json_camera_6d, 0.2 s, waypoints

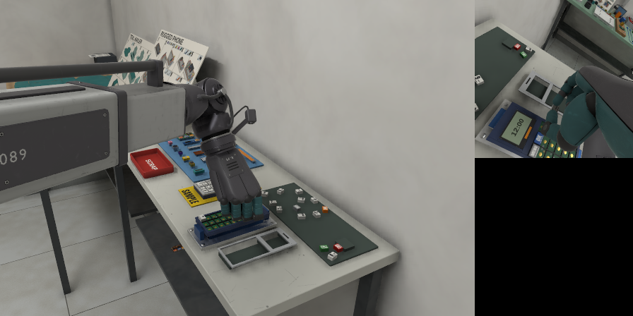R 17 110 759, 7 80 60, 46 51 -73, 0, tips 18 34 104, 19 59 104, 7 35 80, -8 31 73, -17 32 65. Base. Camera 479, 1 -90 -43
{"arm": {"position": [0.017, 0.110, 0.759], "rotation": [0.887, -0.321, 0.333, 0.457, 0.508, -0.730], "gripper": 0.000, "thumb": [0.018, 0.034, 0.104], "index": [0.019, 0.059, 0.104], "middle": [0.007, 0.035, 0.080], "ring": [-0.008, 0.031, 0.073], "little": [-0.017, 0.032, 0.065]}, "base": [0.000, 0.000, 0.000]}

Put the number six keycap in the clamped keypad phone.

{"arm": {"position": [-0.020, 0.113, 0.764], "rotation": [0.883, -0.283, 0.376, 0.470, 0.528, -0.707], "gripper": 0.000, "thumb": [0.018, 0.035, 0.103], "index": [0.019, 0.057, 0.104], "middle": [0.007, 0.034, 0.079], "ring": [-0.008, 0.029, 0.071], "little": [-0.017, 0.032, 0.066]}, "base": [0.000, 0.000, 0.000]}
